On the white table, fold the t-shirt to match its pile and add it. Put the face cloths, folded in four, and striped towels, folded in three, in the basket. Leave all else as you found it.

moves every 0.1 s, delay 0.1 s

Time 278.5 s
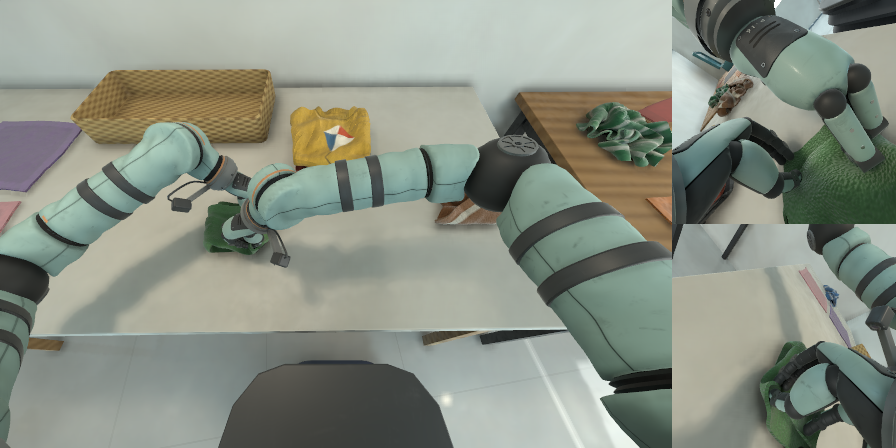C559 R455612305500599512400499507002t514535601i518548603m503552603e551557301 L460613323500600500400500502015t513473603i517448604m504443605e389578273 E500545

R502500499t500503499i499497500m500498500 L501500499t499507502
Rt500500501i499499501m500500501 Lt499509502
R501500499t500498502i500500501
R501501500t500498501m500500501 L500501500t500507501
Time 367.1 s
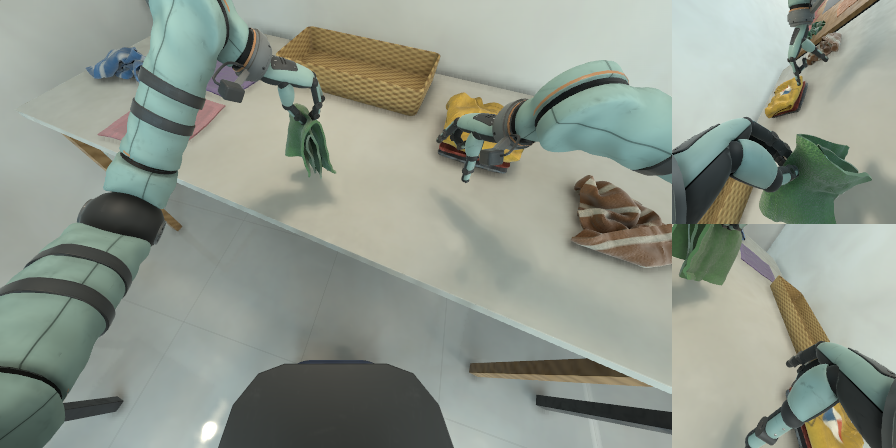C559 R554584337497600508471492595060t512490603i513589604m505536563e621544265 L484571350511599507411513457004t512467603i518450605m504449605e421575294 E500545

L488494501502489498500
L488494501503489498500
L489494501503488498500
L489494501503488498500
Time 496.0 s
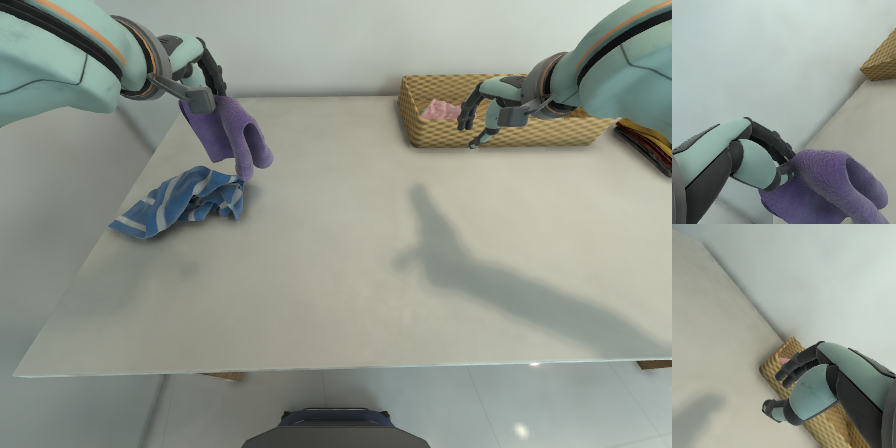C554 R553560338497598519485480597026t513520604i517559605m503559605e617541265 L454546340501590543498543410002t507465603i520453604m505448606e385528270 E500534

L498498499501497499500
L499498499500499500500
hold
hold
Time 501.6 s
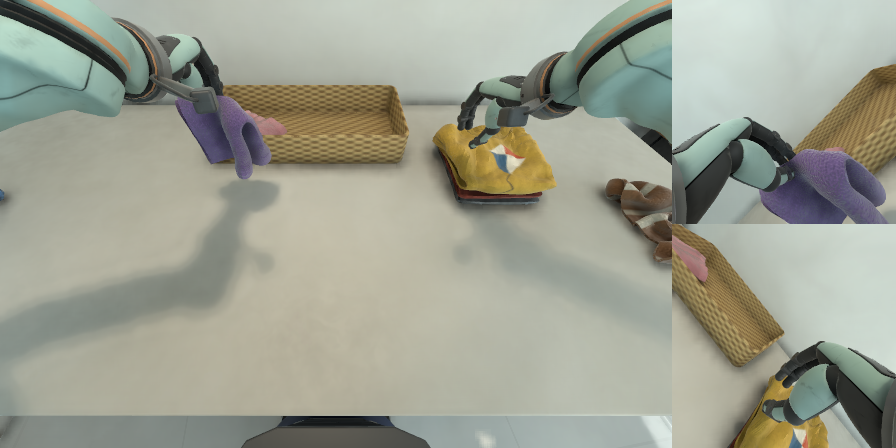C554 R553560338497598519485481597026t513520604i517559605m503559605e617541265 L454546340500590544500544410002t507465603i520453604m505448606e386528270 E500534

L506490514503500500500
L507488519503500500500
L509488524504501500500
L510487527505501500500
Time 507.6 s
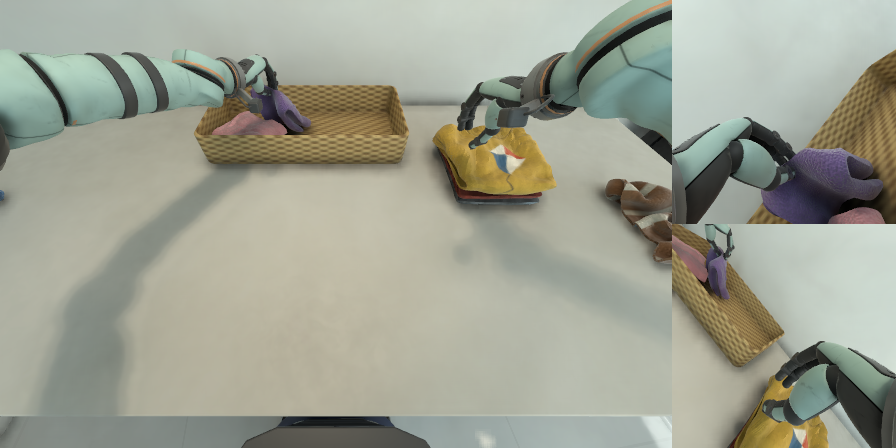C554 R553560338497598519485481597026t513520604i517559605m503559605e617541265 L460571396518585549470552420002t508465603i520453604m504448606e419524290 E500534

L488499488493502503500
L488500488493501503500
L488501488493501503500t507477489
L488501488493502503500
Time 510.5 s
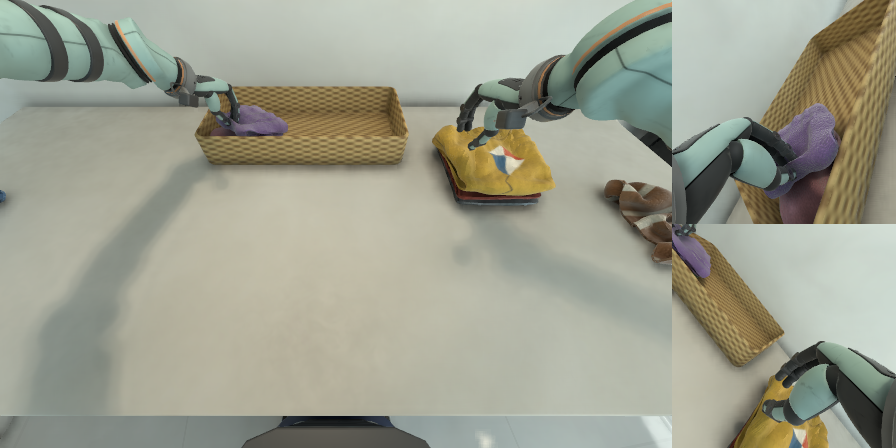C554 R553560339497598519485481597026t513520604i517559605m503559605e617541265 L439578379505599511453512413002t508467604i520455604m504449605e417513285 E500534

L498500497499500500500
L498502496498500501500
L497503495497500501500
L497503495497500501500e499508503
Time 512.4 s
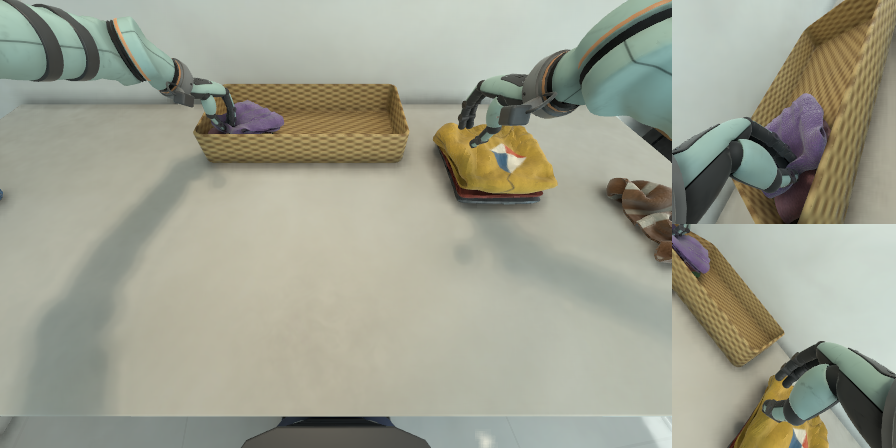C554 R553559338497598519485481597026t513520604i517559605m503559605e617541265 L437579376502600505453505412009t511471605i518451605m504449606e415514285 E500534

Lt503508499i500492500m500493499
L500497499t500501500i500499500m500499500
Re498502502 L500497499t499505500i500495500m500494500e498508502
L500497499t499502500i500498500m500497500
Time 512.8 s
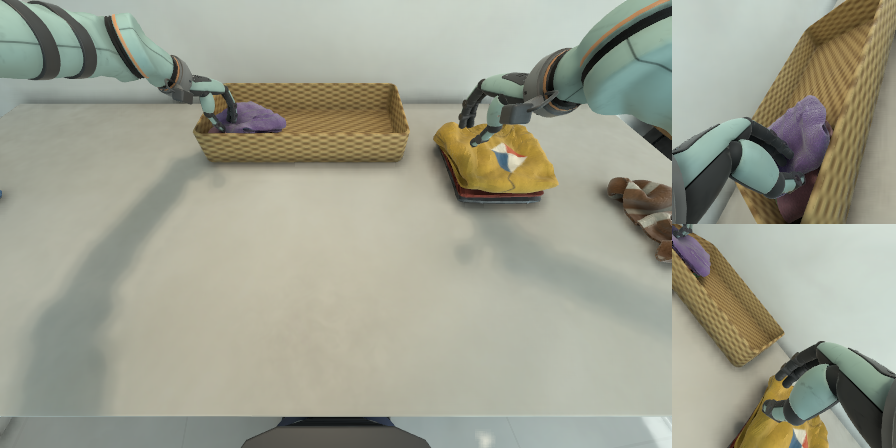C554 R553559338497598519485481597026t513520604i517559605m503559605e617541265 L437579377502600504453505412020t514477605i518445605m504445605e414515285 E500534

Lt499506500i500493500m500493500
L500498498
Lm500497500
Lt500502500i500499500
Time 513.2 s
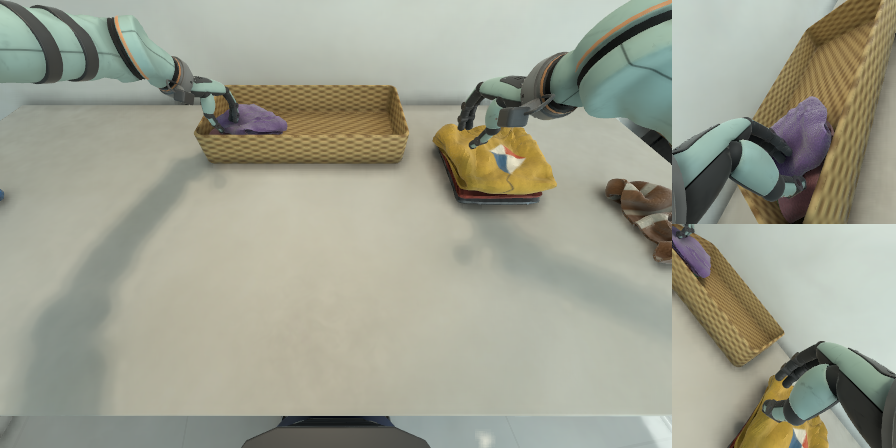C554 R553560338497598519485481597026t513520604i517559605m503559605e617541265 L437579377502600504453505412032t513482605i518438605m504438605e414515285 E500534

hold
hold
L500495498501500499500e497506501
L499491498502499499500e495504499
L498487497502498499500e495500498
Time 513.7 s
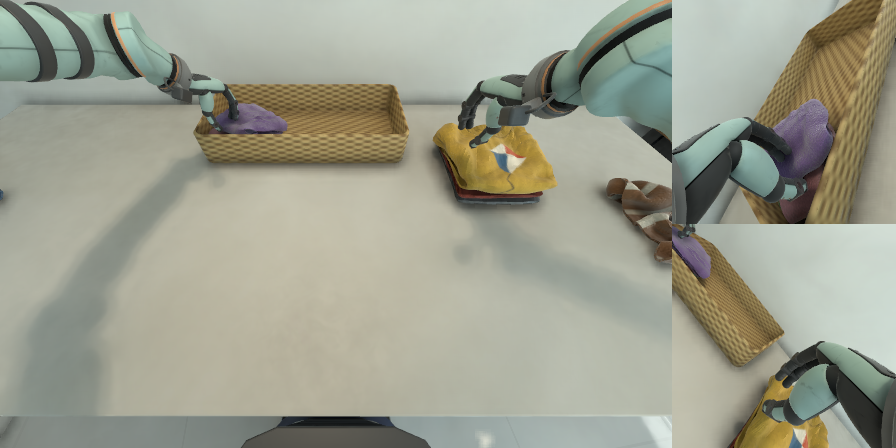C554 R553560338497598519485481597026t513520604i517559605m503559605e617541265 L437577377503600506453507412033t513483605i518438605m504438605e412515284 E500534

L499482496503498499500
L499481495504498498500
L500478494504498498500
L500478492504498498500
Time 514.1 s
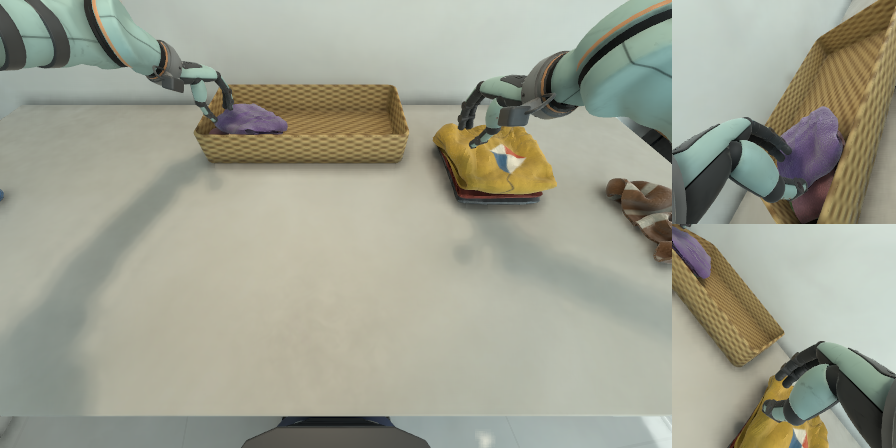C554 R553560338497598519485481597026t513520604i517559605m503559605e617541265 L437569376505599511456512411033t513483605i518438605m504438605e409510280 E500534

L500478491504498498500
L499480490504498498500
L499483491503499498500
L499487492502499499500
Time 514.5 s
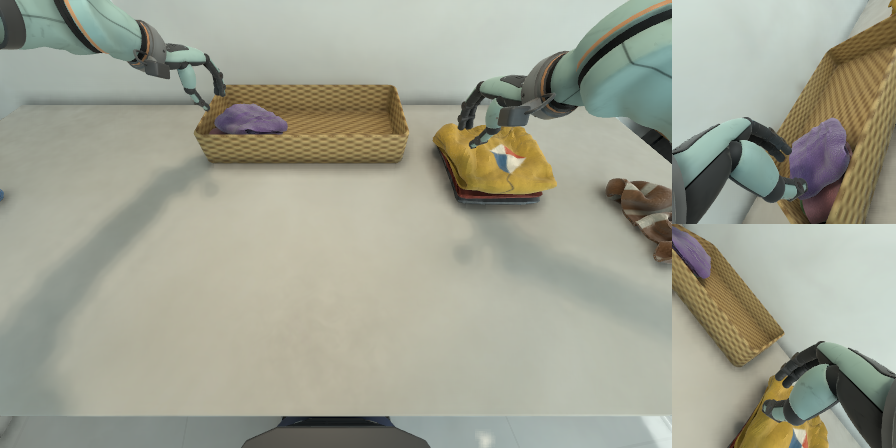C554 R553560338497598519485481597026t513520604i517559605m503559605e617541265 L437562373508598517459518411033t513483605i518438605m504438605e407505276 E500534

L500491494
L500495496501499500500
hold
hold
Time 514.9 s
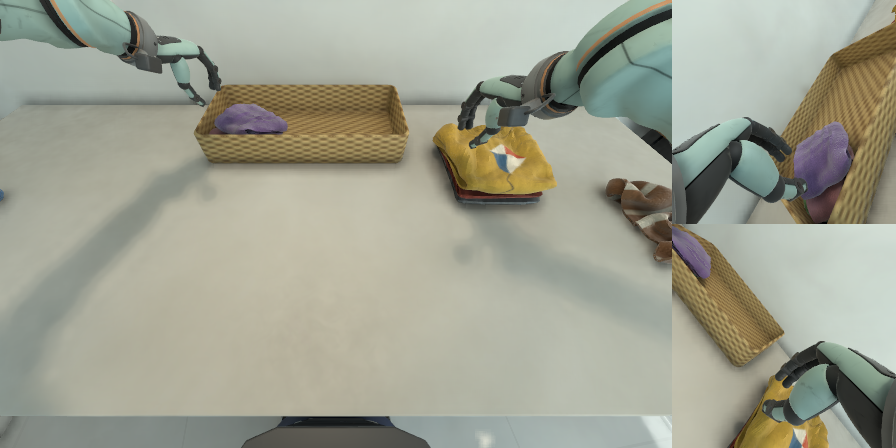C554 R553560338497598519485481597026t513520604i517559605m503559605e617541265 L436559371508598519460520410033t513483605i518438605m504438605e406502273 E500534

hold
L502499499500501499500
L508498499502502497500
L519497500505503493500
L530494502508504488500e496512505
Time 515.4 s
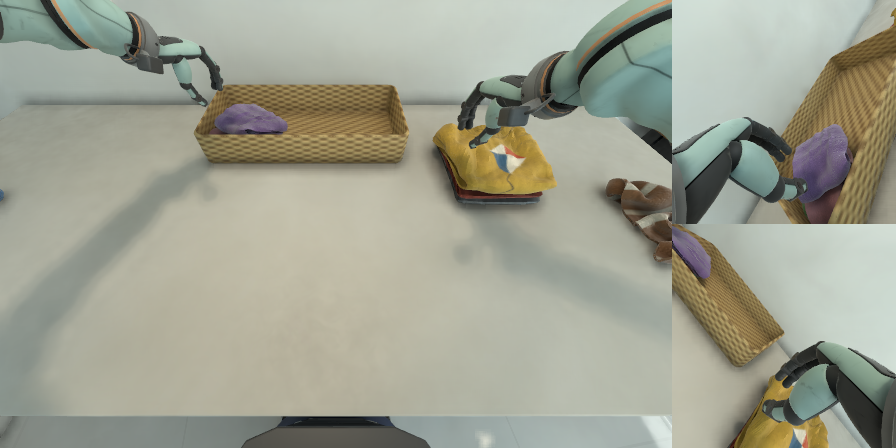C554 R553560338497598519485481597026t513520604i517559605m503559605e617541265 L439559372512597520459524412033t513483605i518438605m504438605e405503274 E500534

L538490502511505483500e494516507
L541483502514503480500
L538475501516498478500
L529470500515492477500e485526504
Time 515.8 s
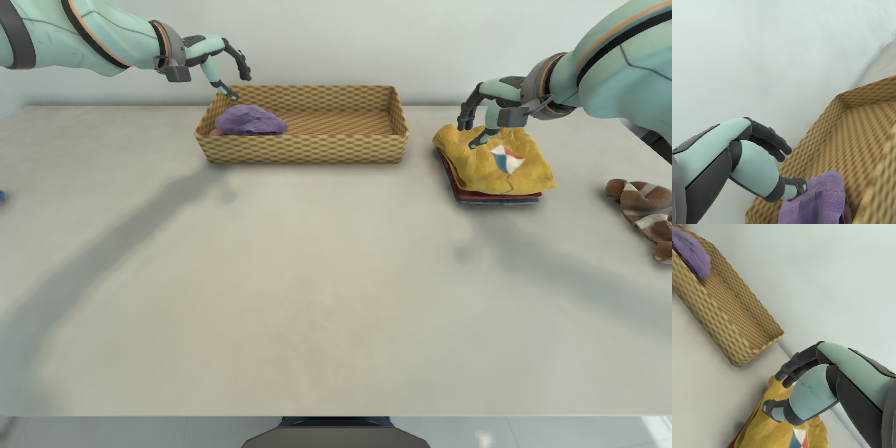C554 R553560338497598519485481597026t513520604i517559605m503559605e617542265 L457554374537586536465548420033t513484605i518438605m504438605e400510275 E500534

L516468498513487479500e482528501
L501473495508482483500e481528499
L489478489501479487500e480527497
Re498504503 L480487481494480493500e481526494
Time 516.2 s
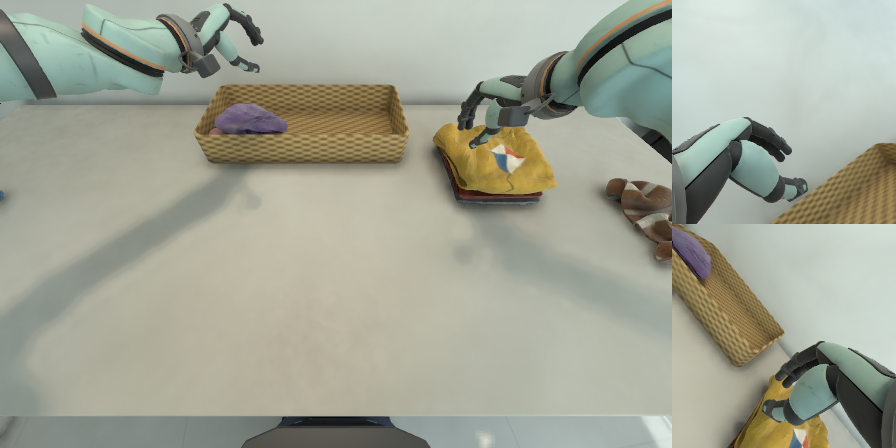C554 R553560338497598519485481597026t513520604i517559605m503559605e617541265 L462541373548567558499566425033t513484605i518438605m504438605e392520273 E500534

L477497473488483500500e481525491
L477503464484488506500e484519490
L479508456481493512500e484517488
L482509451481499515500e487512488
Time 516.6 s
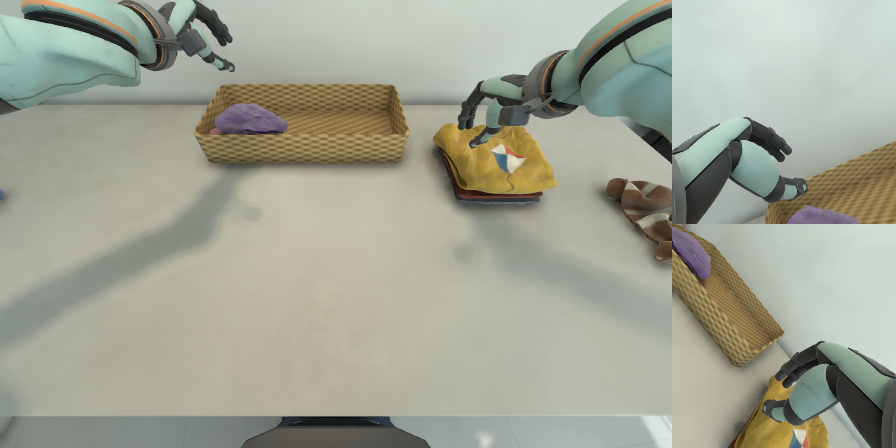C554 R553560338497598519485481597026t513520604i517559605m503559605e617542265 L452541360532579553516551415033t513484605i518438605m504438605e383528268 E500534

L484509449482504516500e488509487
L486507451483507517500e490508489
L488505457486509516500e493508492
L490503466489509513500e495506494
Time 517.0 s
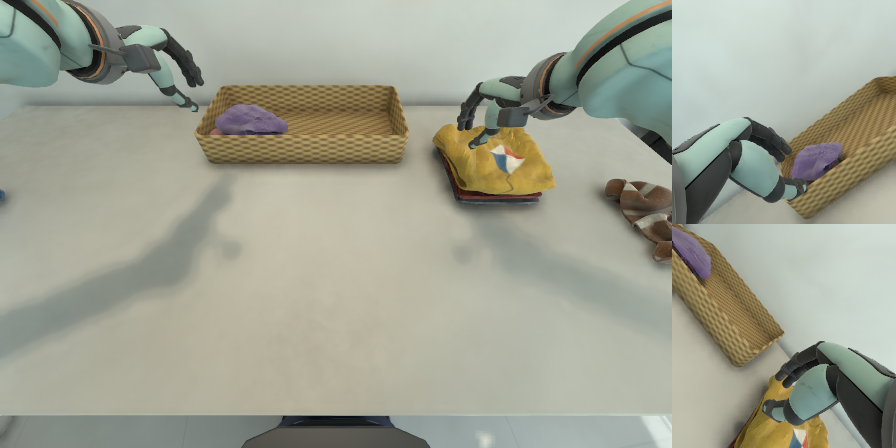C554 R553560338497598519485481597026t513520604i517559605m503559605e617542265 L444546338513595529500530404033t513484605i518438605m504438605e378532261 E500534

L493500475493506510500e497502496
L496500485496504506500e499503499
hold
L500499498
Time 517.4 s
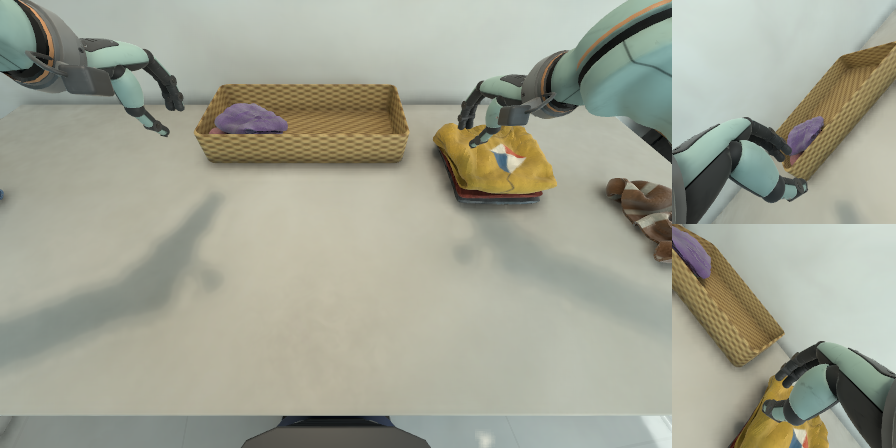C554 R553560338497598519485481597026t513520604i517559605m503559605e617542265 L441547329503598521488521403033t513484605i518438605m504438605e376532259 E500534

hold
hold
hold
B499496500
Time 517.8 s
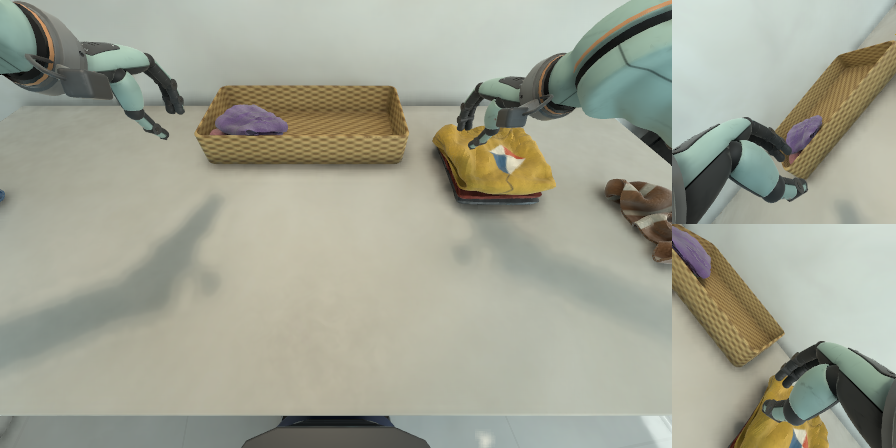C554 R553560339497598519485481597026t513520604i517559605m503559605e617542265 L441547329503598520488520403033t513484605i518438605m504438605e376532259 E500534

B498490500
B498482500
L504497499500500501500 B497474500
B495468500
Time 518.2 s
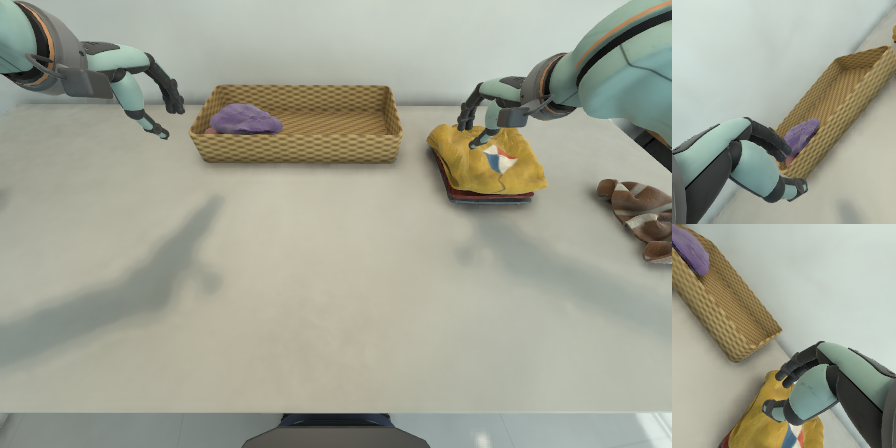C554 R554560338498598519485481597026t513520604i517559605m503559605e618542265 L441548329503598520488520403033t513484605i518438605m504438605e378532260 E500534

B494461500
B493455500
B492450500
B492445500
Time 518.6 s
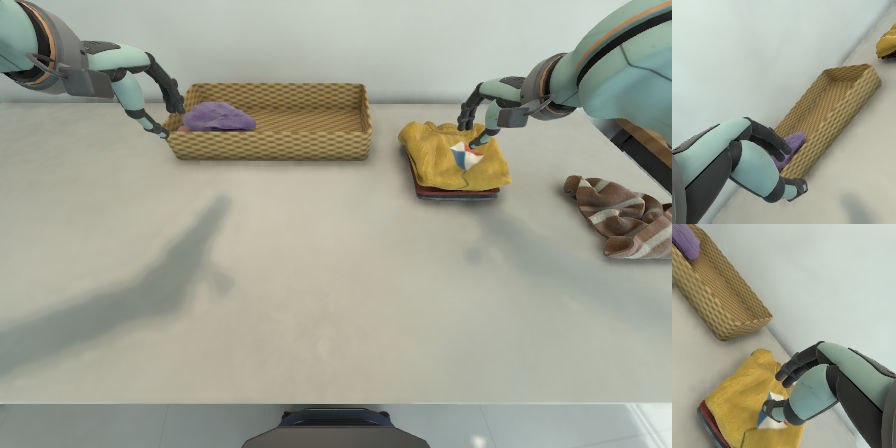C554 R554560338497598519485481597026t513520604i517559605m503559605e617542265 L441547329503598520488520403033t513484605i518438605m504438605e377532260 E500534

B491440500
B490437500
B490434500
B490432500
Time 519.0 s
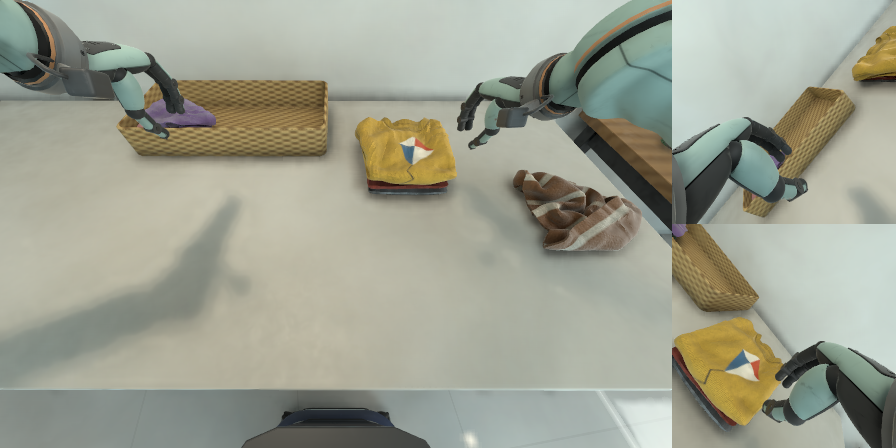C554 R553560338497598519485481597026t513520604i517559605m503559605e617542265 L441547329502598520488520403033t513484605i518438605m504438605e377532260 E500534

B490431500
B490430500
B489430500
B489432500
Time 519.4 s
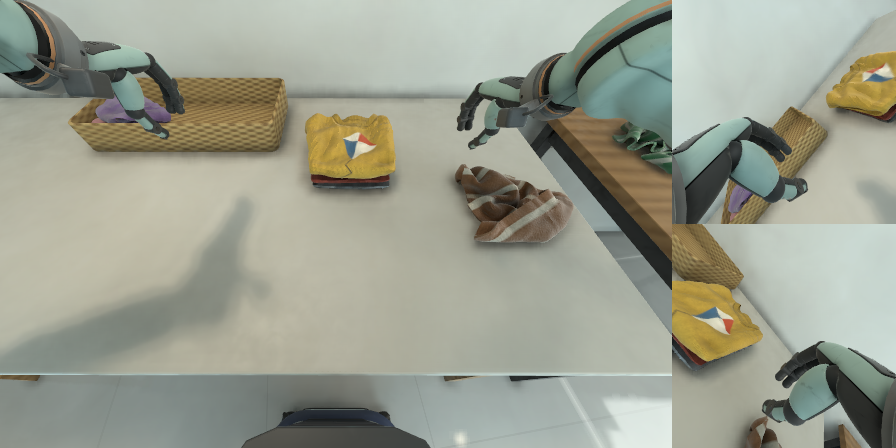C554 R553560338497598519485481597026t513520604i517559605m503559605e617542265 L441547329502598520488520403033t513484605i518438605m504438605e376532260 E500534

B490434500
B491437500
B491440500
B491444500
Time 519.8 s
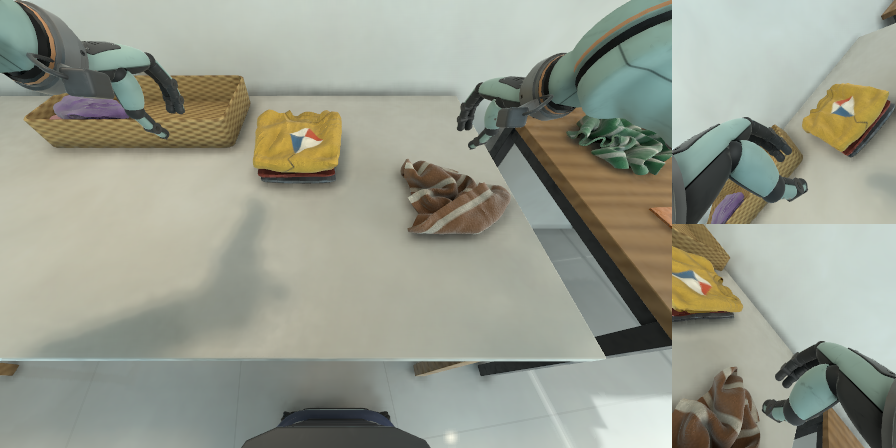C554 R553560339497598519485481597026t513520604i517559605m503559605e616542265 L441547329502598520488520403033t513484605i518438605m504438605e376533260 E500534

B492449500
B493455500
B494461500
B495467500
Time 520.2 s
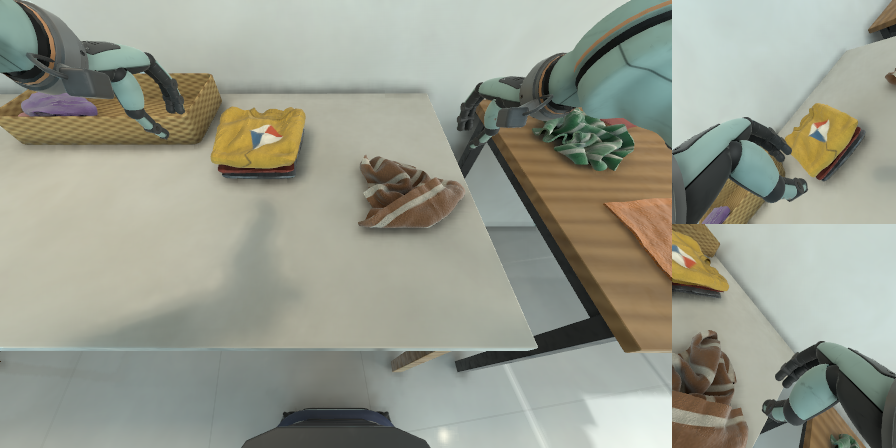C554 R553560339497598519485480597026t513520604i517559605m503559605e616542266 L441547329502598520488520403033t513484605i518438605m504438605e376533260 E500534

B496474500
B497481500
B499488500
hold
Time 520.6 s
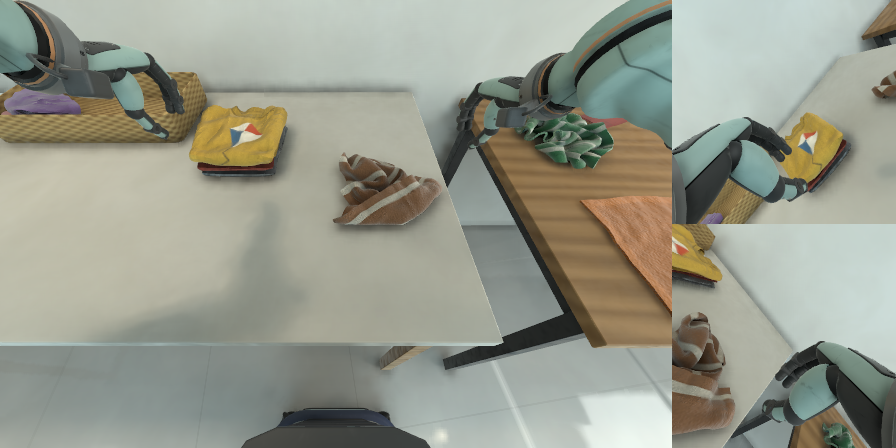C554 R553560339497598519485480597026t513520604i517559605m503559605e616542266 L441547329502598520488520403033t513484605i518438605m504438605e376533260 E500534

hold
hold
hold
hold
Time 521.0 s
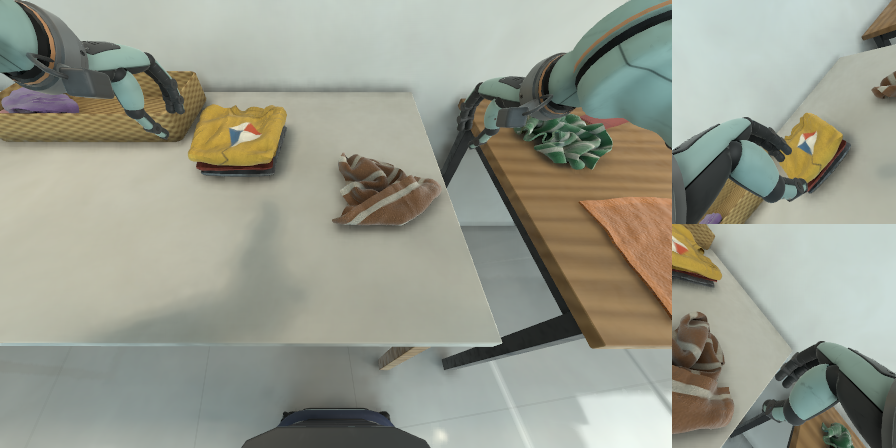C554 R553560338497598519485481597026t513520604i517559605m503559605e617542265 L441547329502598520488520403033t513484605i518438605m504438605e377532260 E500534

hold
hold
hold
R499499500499499500500 L504501498500499500500
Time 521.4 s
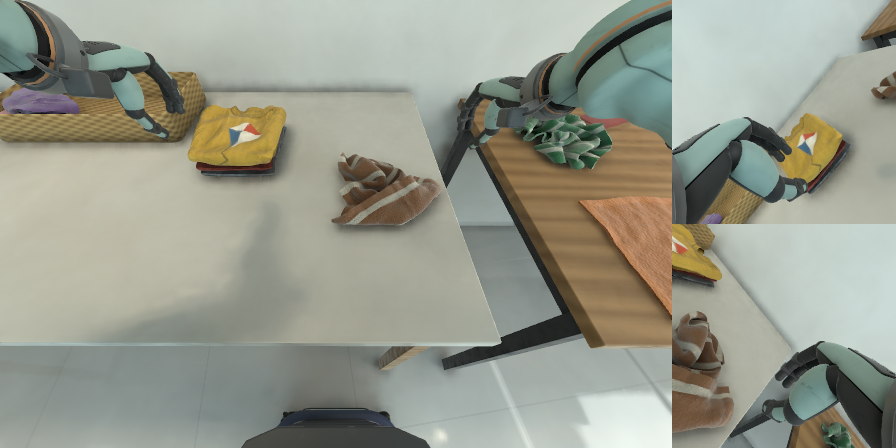C554 R553560339497598519485481597026t513520604i517559605m503559605e617542265 L441547329502598520488520403033t513484605i518438605m504438605e377532260 E500534

R499500500499497499500t500499500i500501500m500501500 L510504497499498500500
R498502501498495499500 L516507497499498500500
R498504502497493499500t500499500 L521510496499497500500
R497505503496492499500i500501500m500501500 L526514495498496500500
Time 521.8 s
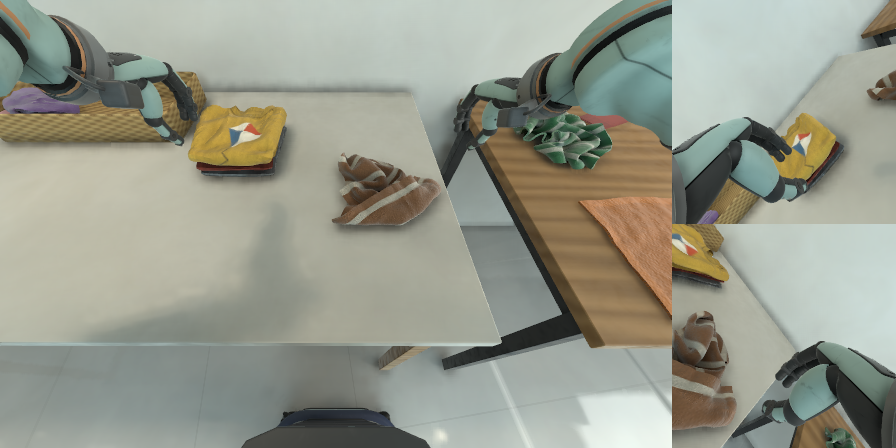C554 R553562339497599516478484596028t513519604i518560605m503560605e616543266 L447551328502598518492518402033t513484605i518438605m504438605e380533265 E500534

R496506504496491499500t500499500i500501500m500501500 L529515494497495500500
R496507504495490499500i500501500 L530516495497495500500
R496507504495490498500t500498500i500502500m500501500 L530516495498495500500
R495507504496491498500i500501500m500501500 L530516495498495500500
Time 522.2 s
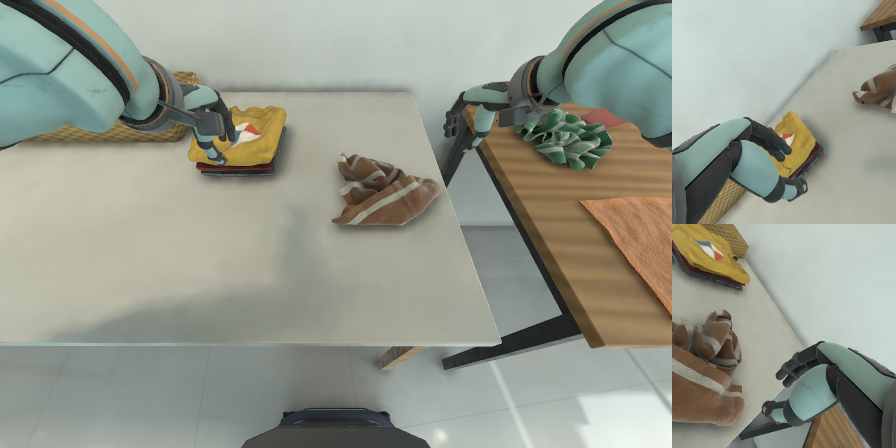C554 R551565341497600509465491593030t512518604i518561605m503561605e614545268 L459558326500599515498515401033t513484605i518438605m504438605e387534273 E500534

R495508505496491498500t500498500i500501500m500502500 L529516495497495500500
R495508505495490499500i500501500 L530516496497495499500
R495508505495490499500 L530516496498495499500
R495509505496490498500 L529516496498495500500
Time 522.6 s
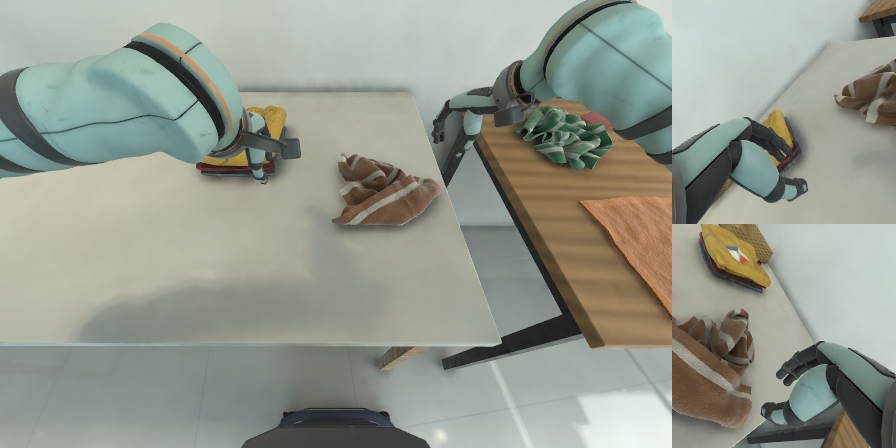C554 R549570344499600500450500587033t512516604i518562605m503563605e610548273 L474567324499599510507510401033t513484605i518438605m504438605e402534285 E500534

R495510505497490497500 L529515497497494499500
R495510505497490497500 L530515497497494499500
R494511506497489497500 L530516497497494499500
R493512506497489497500 L529516497497494499500
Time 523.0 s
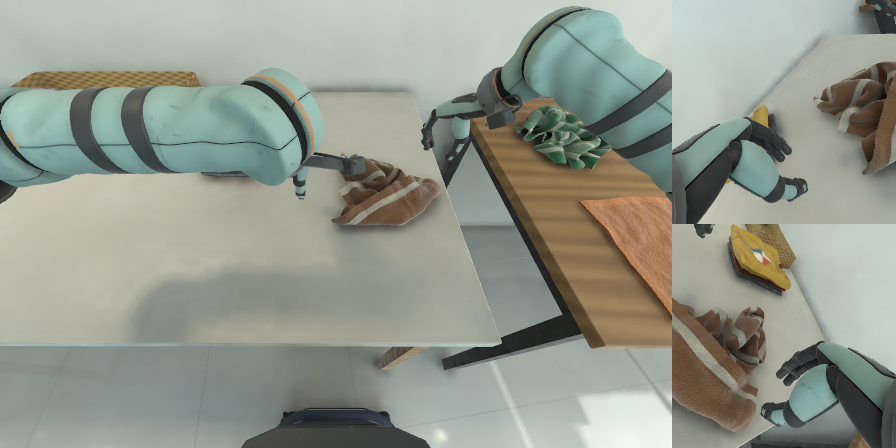C554 R547574346503600496439506579033t512516604i518562605m503563605e606550276 L485574323499600506516506401033t513484605i518438605m504438605e413534290 E500534

R494512506497489497500 L528515497497494499500e533509510
R495511505497490497500 L526514497498495499500
R495510504498492497500 L522512497498496499500
R495507503499494498500 L516508498498496499500
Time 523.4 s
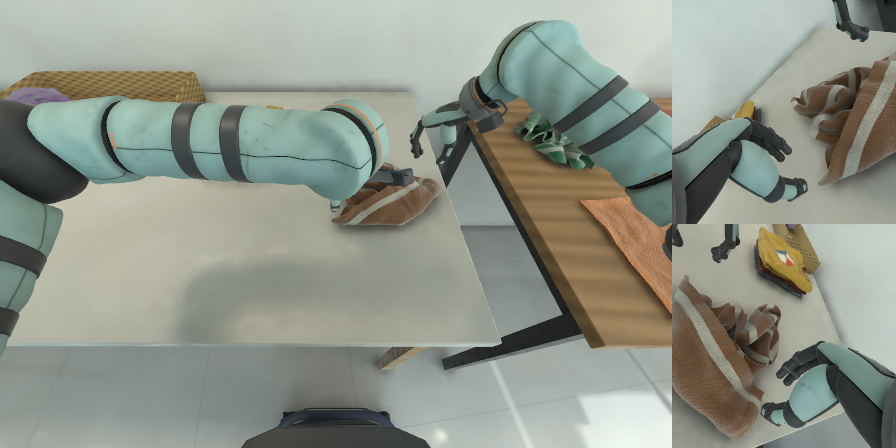C554 R545581349510599491426513566033t512516604i518562605m503563605e599553281 L499582322499600501525501403033t513484605i518438605m504438605e430536294 E500534

R496504502499496499500 L511505498
R498501501499498499500 L506502498
hold
hold
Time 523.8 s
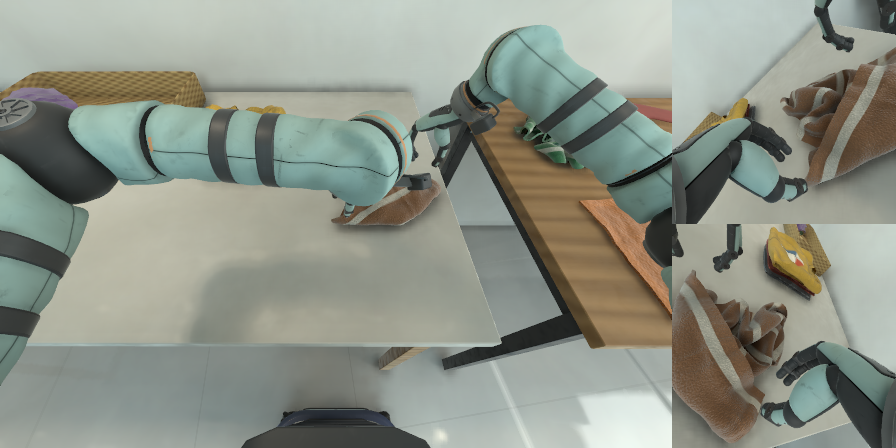C554 R544582350511599490424515563033t512516604i518562605m503563605e597553282 L502584322500600500527500404033t513484605i518438605m504438605e434536295 E500534

hold
hold
hold
L498498499
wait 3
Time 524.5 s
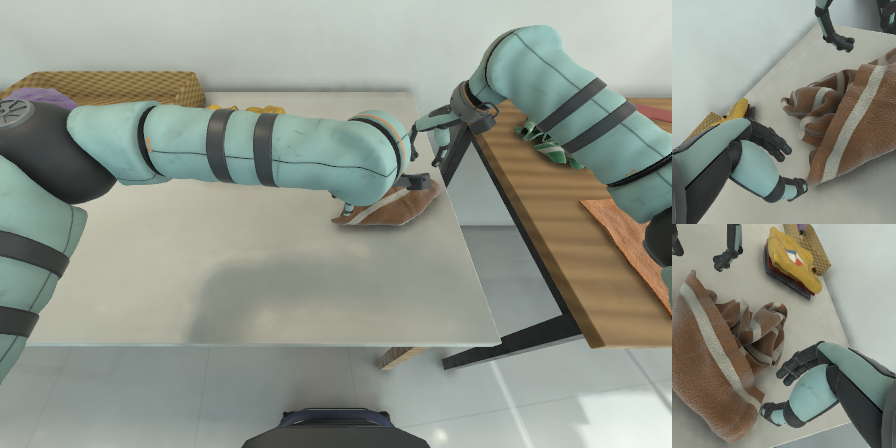C554 R544582350511599490424515563033t512516604i518562605m503563605e597553282 L502584322500600500527500404033t513484605i518438605m504438605e433536295 E500534

L500501499500499500500
L502504500
L503507500
L503509500t500499500i500501500m500501500
L502512500
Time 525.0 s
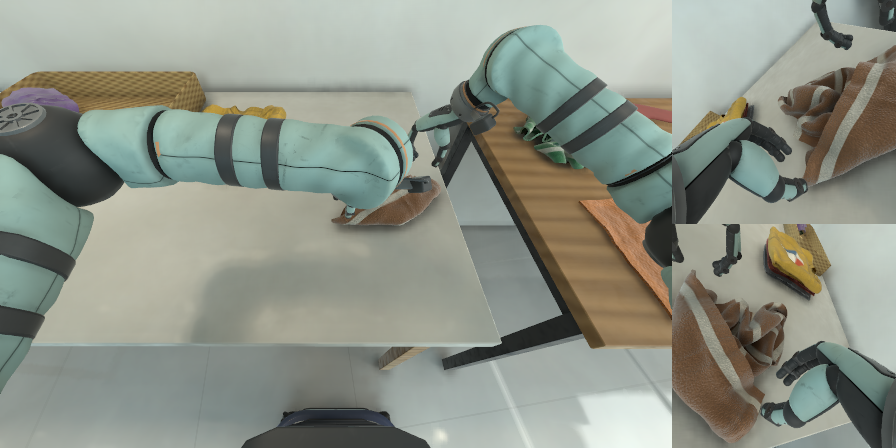C554 R544582350511599490424515563033t512516604i518562605m503563605e597553282 L503587323500600500528500404033t513484605i518438605m504438605e435539295 E500534

L501514499
L500514499
L499512499
L499509499
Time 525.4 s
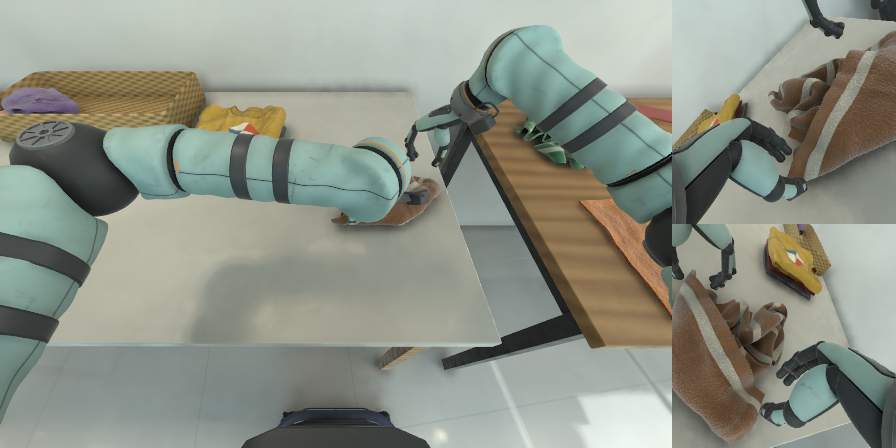C554 R544582350511599490424515563033t512516604i518562605m503563605e597553282 L503593323500600500528500404031t513483605i518439605m504439605e435543295 E500534

L499505499
hold
L499499498
hold
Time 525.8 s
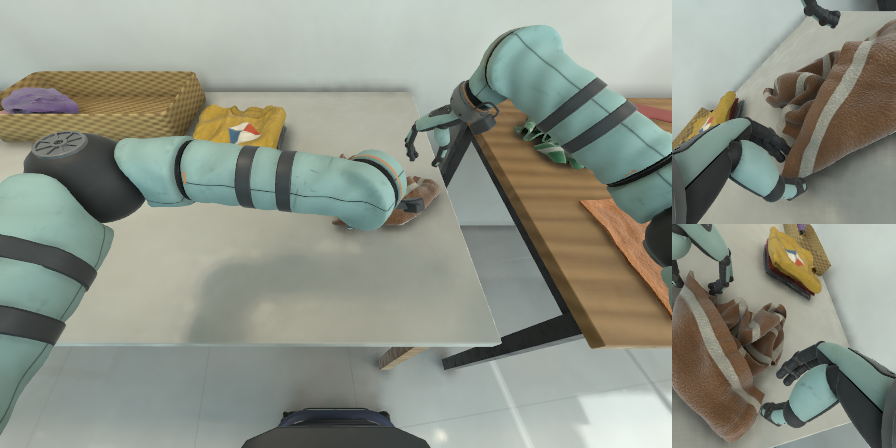C554 R544582350511599490424515563033t512516604i518562605m503563605e597553282 L503596323500600500528500404031t513483605i518439605m504439605e435544295 E500534

hold
Lt500498500i500502500m500502500
Lt500494499i500504499
Lt500498500i500502500
L500498498t500497500i500502500
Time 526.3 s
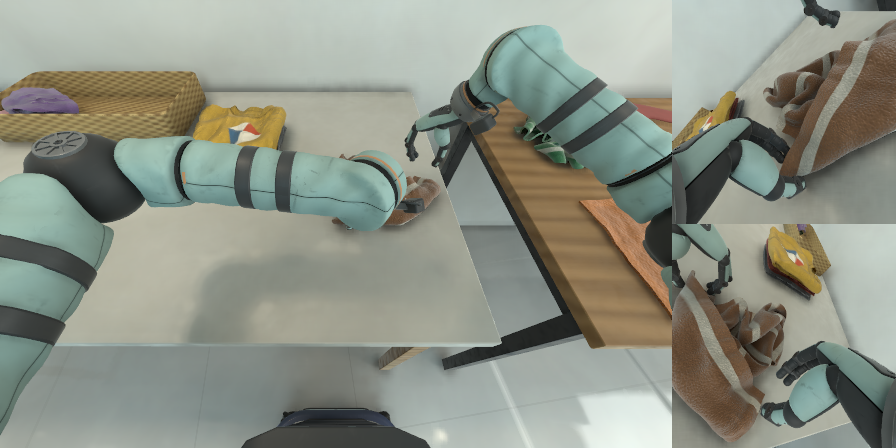C554 R544582350511599490424515563033t512516604i518562605m503563605e597553282 L503596323500600500528500404026t513480604i517441605m504440605e435544295 E500534

Lt501490498i500506499m500503499
Lt501482495i500512497m500506498
Lt501482494i500512496m500507498
Li500509498m500506499
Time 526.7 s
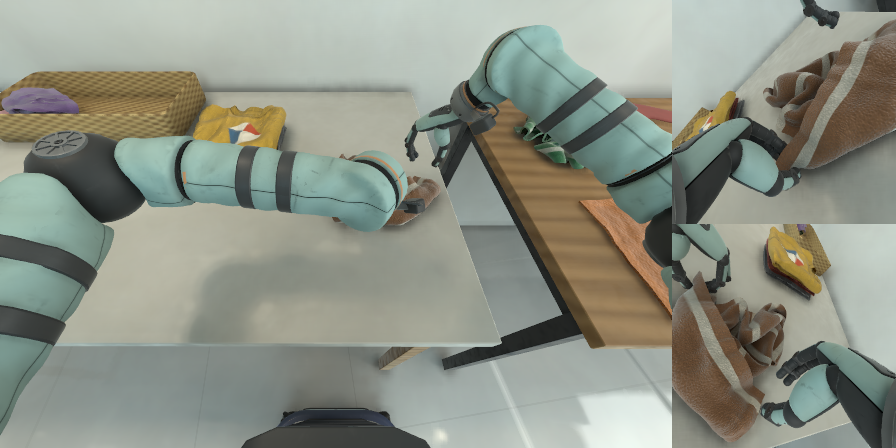C554 R544582350511599490424515563033t512516604i518562605m503563605e597553282 L504596323500600500528500404004t514465601i518451603m504446603e435544295 E500534

L499499498t501493497m500505499
Lt501492497i499507498
Lt501491497i499508498m500503500
L500498498m500503500
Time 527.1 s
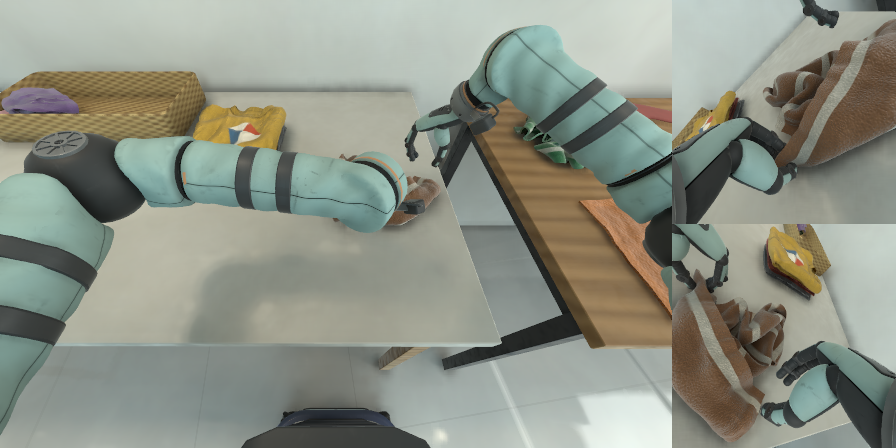C554 R544582350511599490424515563033t512516604i518562605m503563605e597553282 L504596322500600500528500404001t514464601i517451604m504451603e435544295 E500534

Lt501490497i500509497m500503500
Lt501489496i500510496m500503499
Lm500503499
Lt501488495i499511496
L499498498
Lm500503499
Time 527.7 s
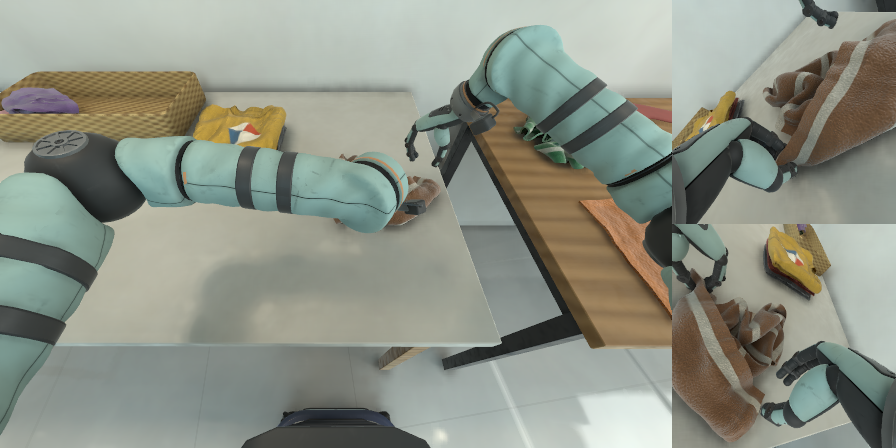C554 R544582350511599490424515563033t512516604i518562605m503563605e597553282 L504596322500600500528500404000t513464602i517451604m504453603e436544295 E500534

hold
Li500512496
hold
hold
Lt501487494m500503499
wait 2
R499498499500501500500 Lt501486494i499512495
R499498499500503499500
R498498499499504499500
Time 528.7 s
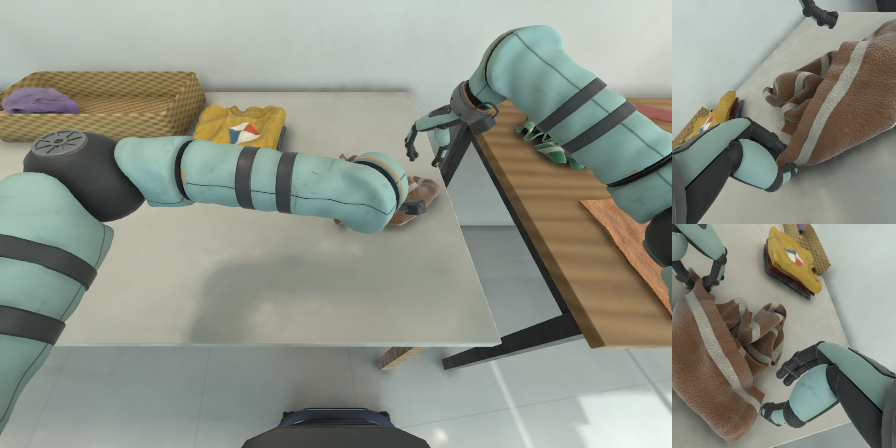C554 R544582350511599490425515564033t512516604i518562605m503563605e597553282 L504596322500600500528500404000t513465602i517452605m503454603e436544295 E500534

R497499499499505499500
R497500499499506499500
R498500499498507498500
R498500499498507498500 Lm500503499
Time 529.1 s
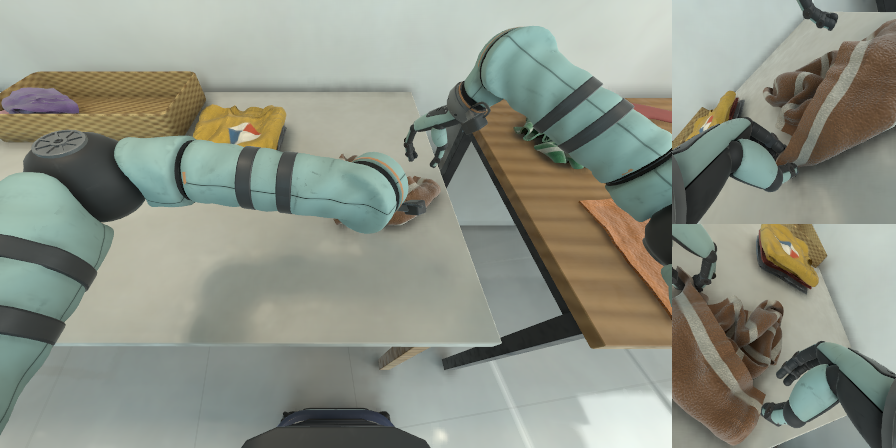C554 R543583350512598487431518570033t512516604i518562605m503563605e596552283 L504596322500600500528500404000t513465602i517452605m503454603e436544295 E500534

R497501499498507498500
R498503499498508498500
R498503499498508498500
R498503499498507498500 Lm501503499
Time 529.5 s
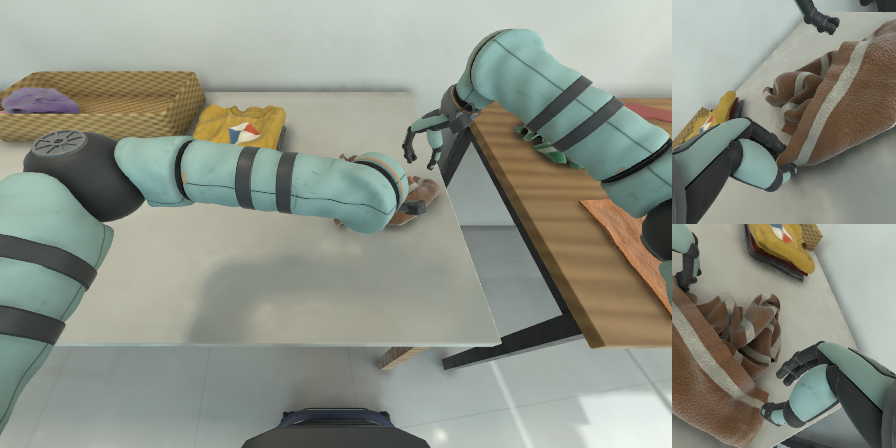C554 R543584350513598483439522576033t512516604i518562605m503563605e595552284 L504596322500600500528500404000t513465602i517452605m503454603e436544295 E500534

R498503499499507498500t500499500i500501500
R499504499499507499500
R499505499498507499500
R499507499498506498500
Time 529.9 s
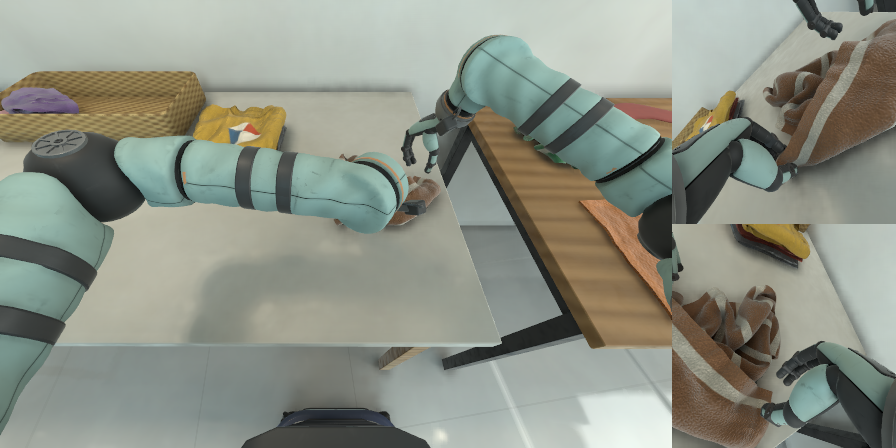C554 R542587350513597479448525582034t512516604i518563605m503563605e595551284 L504596322500600500528500404000t513465602i517452605m504454603e436544295 E500534

R499509499499504498500
R499512498
R500513498500501500500
R500511498
